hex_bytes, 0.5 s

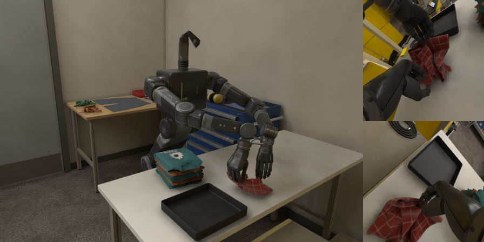R 283 598 1096, 25 94 23, -71 34 -62, 0, tips 16 45 122, 21 59 126, 4 57 125, -13 52 122, -28 54 109. L 391 628 1198, -4 99 -9, 37 10 92, 30, tips 15 -25 124, 21 -69 126, 4 -69 125, -12 -70 121, -27 -72 109. Base. Camera 1482, 0 29 96, 100 -2 0

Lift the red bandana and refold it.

800800800800800800FFF80080080080080080080080080080080080080080080080F800859800800800B09800800800800800800800800800800800800800800800800800800
